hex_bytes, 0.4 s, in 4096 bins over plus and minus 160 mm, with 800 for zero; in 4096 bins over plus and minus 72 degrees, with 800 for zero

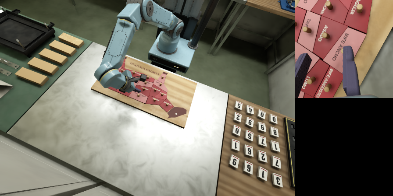R 14 592 371, 63 75 17, 26 0 -97, 50. Base. Camera 697, 9 87 48, 99 -10 0

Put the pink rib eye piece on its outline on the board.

B208034467F871C7FB4E6800800800
